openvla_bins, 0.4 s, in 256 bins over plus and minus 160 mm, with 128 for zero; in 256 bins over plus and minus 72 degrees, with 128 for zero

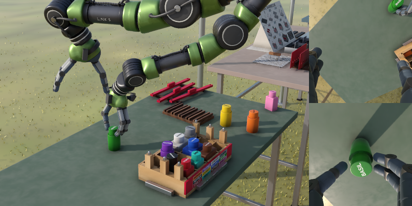R -148 94 1511, -12 96 25, 73 26 -63, 45, tips 0 -32 145, 12 30 146, -12 30 147. L -217 -47 1249, -15 89 43, 97 6 23, 126, tips 0 75 145, 12 -74 147, -12 -74 147. Base. Camera 1529, -1 -92 -39

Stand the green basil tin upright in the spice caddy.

128 128 128 128 128 128 69 128 133 128 128 123 128 128 122 128 128 128 128 128 128 128 255 128 128 128 128 128 128 128 128 128 128 128 128
